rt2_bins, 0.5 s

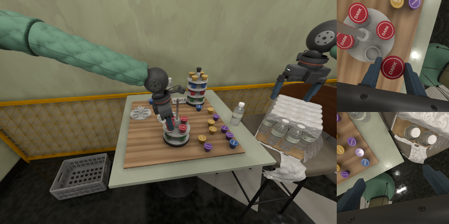R 669 -399 302, 0 0 -100, 0 -100 0, 110. L 587 64 181, 7 -24 -97, -96 -28 0, 41. Base. Camera 147 10 567, 80 11 -59, 14 -99 0

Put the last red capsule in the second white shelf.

0 128 128 128 128 128 128 0 157 141 110 129 128 83 168 128 128 128
